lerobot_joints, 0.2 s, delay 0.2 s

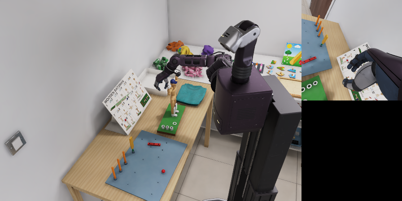R joints -46 55 47 94 82 -55 -32, 292 -534 361, -3 -5 -100, 100 9 -4, 24, tips 13 22 104, 19 58 105, 5 59 104, -8 34 55, -18 33 50. Torso joints 921. Base. Camera 392 758 1335, -1 -77 -63, -99 8 -8
{"j1.pos": -46.3, "j2.pos": 55.4, "j3.pos": 46.8, "j4.pos": 94.3, "j5.pos": 81.7, "j6.pos": -55.1, "j7.pos": -31.9, "grip.pos": 30, "thumb_x.pos": 12.8, "thumb_y.pos": 21.5, "thumb_z.pos": 104.0, "index_x.pos": 19.5, "index_y.pos": 57.6, "index_z.pos": 105.1, "middle_x.pos": 5.2, "middle_y.pos": 59.2, "middle_z.pos": 104.5, "ring_x.pos": -8.3, "ring_y.pos": 33.8, "ring_z.pos": 55.0, "little_x.pos": -17.9, "little_y.pos": 32.9, "little_z.pos": 49.7, "t1.pos": 921.5, "forward.pos": 0.0, "left.pos": 0.0, "turn_left.pos": 0.0}

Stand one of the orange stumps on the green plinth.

{"j1.pos": -35.2, "j2.pos": 62.4, "j3.pos": 26.7, "j4.pos": 103.1, "j5.pos": 66.1, "j6.pos": -48.7, "j7.pos": -5.2, "grip.pos": 20, "thumb_x.pos": 12.9, "thumb_y.pos": 29.0, "thumb_z.pos": 102.8, "index_x.pos": 19.6, "index_y.pos": 54.0, "index_z.pos": 104.9, "middle_x.pos": 5.2, "middle_y.pos": 56.0, "middle_z.pos": 104.2, "ring_x.pos": -8.3, "ring_y.pos": 33.9, "ring_z.pos": 53.2, "little_x.pos": -17.9, "little_y.pos": 32.9, "little_z.pos": 47.7, "t1.pos": 922.4, "forward.pos": -0.1, "left.pos": 0.0, "turn_left.pos": 0.0}
